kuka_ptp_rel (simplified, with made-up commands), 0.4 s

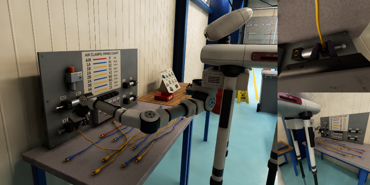R joints -65 80 74 70 -74 -71 -1, 891 331 962, 51 0 -86, 1 100 0, 26. Torso joints 664. Base. Camera 63 1070 1443, 46 -85 -24, -88 -48 1

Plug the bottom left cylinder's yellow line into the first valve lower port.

PTP_REL {A1 -2.77, A2 0.38, A3 -0.71, A4 5.82, A5 -0.37, A6 -2.32, A7 -1.89}
